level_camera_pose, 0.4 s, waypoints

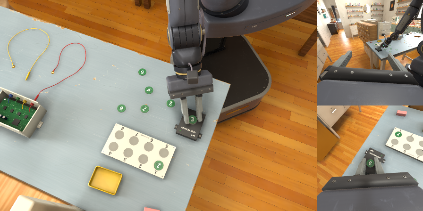R 75 683 270, 12 74 -66, -98 0 -18, 24. L 473 450 513, -71 16 -69, -68 13 72, 110. Camera 715, -2 91 41, 100 3 0
R519671317512574434402500482024 L618612378429516431432513572110

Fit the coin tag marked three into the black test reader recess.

R519672317512574434402500482034
